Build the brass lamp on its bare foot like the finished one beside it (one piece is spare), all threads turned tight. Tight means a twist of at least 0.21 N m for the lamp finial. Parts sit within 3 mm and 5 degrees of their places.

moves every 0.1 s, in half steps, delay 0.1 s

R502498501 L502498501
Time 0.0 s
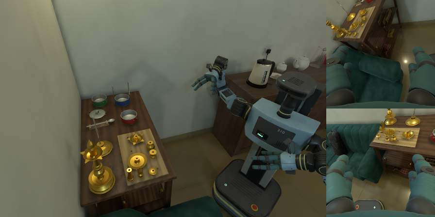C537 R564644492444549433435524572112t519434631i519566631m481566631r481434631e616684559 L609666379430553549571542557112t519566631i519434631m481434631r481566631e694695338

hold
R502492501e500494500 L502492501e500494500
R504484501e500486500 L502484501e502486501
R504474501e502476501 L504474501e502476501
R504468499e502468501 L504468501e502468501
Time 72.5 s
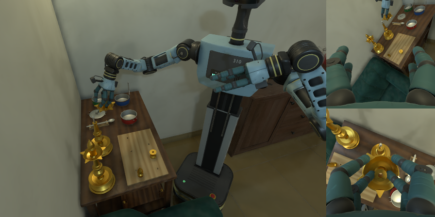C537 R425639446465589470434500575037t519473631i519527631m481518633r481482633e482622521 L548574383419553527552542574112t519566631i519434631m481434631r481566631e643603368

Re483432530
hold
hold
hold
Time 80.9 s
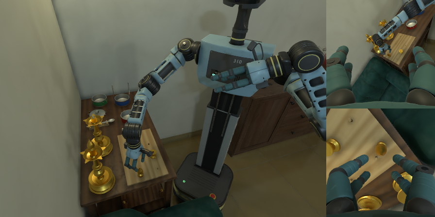C537 R470693393500600501458501409043t519471631i519530631m481529631r481471631e485625468 L549574383419553527552542574112t519566631i519434631m481434631r481566631e643603368

R499552502
R501546503
R501534503
R503524503
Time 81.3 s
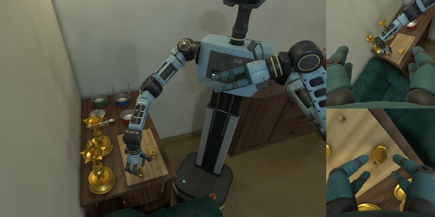C537 R470703393500600501458501409043t519471631i519530631m481529631r481471631e489628465 L549574383419553527552542574112t519566631i519434631m481434631r481566631e643603368

hold
R501504503
hold
hold
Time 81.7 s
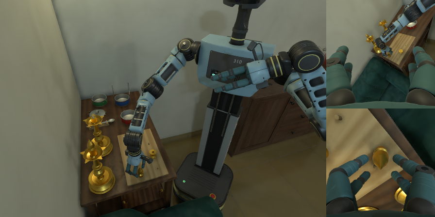C537 R470705393500600501458501409043t519471631i519530631m481529631r481471631e489628465 L549574383419553527552542574112t519566631i519434631m481434631r481566631e643603368

hold
R501498503t500512500i500488500m500487500r500513500
hold
Rt500513500i500488500m500487500r500513500
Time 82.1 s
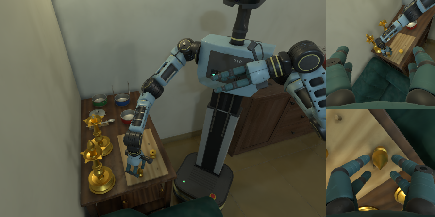C537 R470705393500600501458500409032t519477631i519525631m481524632r481476632e489628464 L549574383419553527552542574112t519566631i519434631m481434631r481566631e643603368

Rt500503499i500495499m500495498r500505498
Rt500513494i500479491m500482491r500518491
Rt500522488i500465480m500470481r500530481
R501494503t500527485i500460475m500468478r500532478
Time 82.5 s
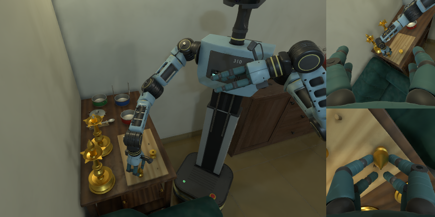C537 R470705393500600500458500409023t519481631i519520631m481508627r481492627e489628465 L549574383419553527552542574112t519566631i519434631m481434631r481566631e643603368

R501484503t500528485i500459474m500474482r500526482
R501466503t500528486r500525483e485488507
R499446504e476482513
R493430508
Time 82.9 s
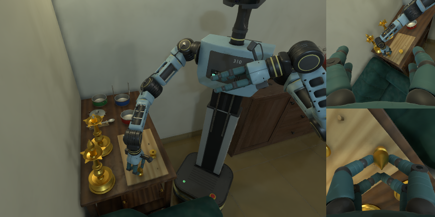C537 R470702393500600500458500409021t519482630i519520631m481505626r481495626e488627465 L549574382419553527552542574112t519566631i519434631m481434631r481566631e643603368

R487422512
R485430512
R490448511
R495470507
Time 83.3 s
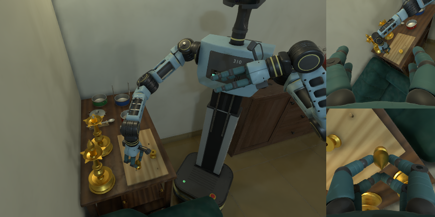C537 R468689395500600500458500409021t519482630i519520631m481505626r481495626e483624470 L549574383419553527552542574112t519566631i519434631m481434631r481566631e643603367

hold
R499494502
hold
hold
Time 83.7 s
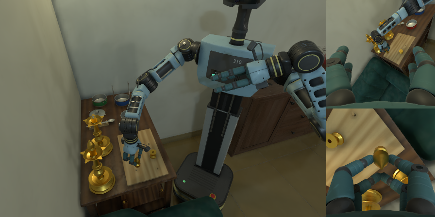C537 R467687395500600501458500409021t519482630i519520631m481505626r481495626e482623470 L549574383419553527552542574112t519566631i519434631m481434631r481566631e642603367

hold
R496488505498496499500
R488478511498490499500
R472458520500480500500
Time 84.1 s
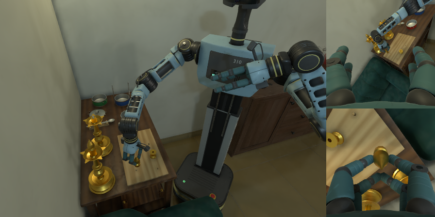C537 R467685396500600500461500408021t519482630i519520631m481505626r481495626e481623471 L549574383419553527552542574112t519566631i519434631m481434631r481566631e642603367

R456438529500470500500
R443422537500460500500i500458473
R437412542500454500500
R434408543500452500500
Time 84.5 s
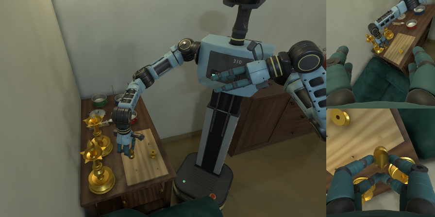C537 R457673402500600500482500402021t519482630i519520631m481505626r481495626e476617477 L549574383419553527552542574112t519566631i519434631m481434631r481566631e643603367

R434406543500452500500
R434406543500452500500
R434406545500452500500
R431410546500452500500
